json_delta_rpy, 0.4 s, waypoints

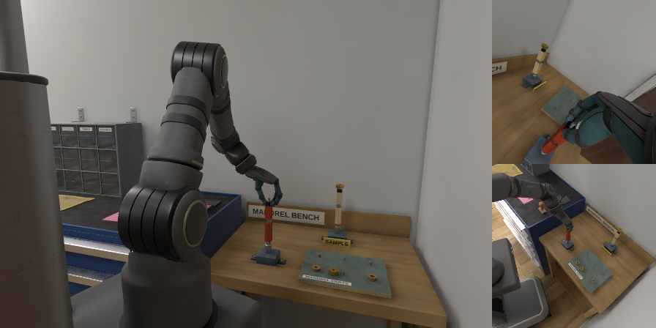R 505 81 963, 21 3 -98, 26 -97 2, 10, tips 12 28 104, 20 49 105, 5 52 105. Base. Camera -221 -335 1217, 81 56 -17, 56 -83 0

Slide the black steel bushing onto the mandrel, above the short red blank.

{"arm": {"position": {"x": 0.4, "y": 0.3, "z": -0.4}, "grip": 0.18, "thumb": {"thumb_x": 0.0, "thumb_y": -2.2, "thumb_z": 0.1}, "index": {"index_x": 0.1, "index_y": 3.2, "index_z": 0.2}, "middle": {"middle_x": 0.0, "middle_y": 2.8, "middle_z": 0.4}}}
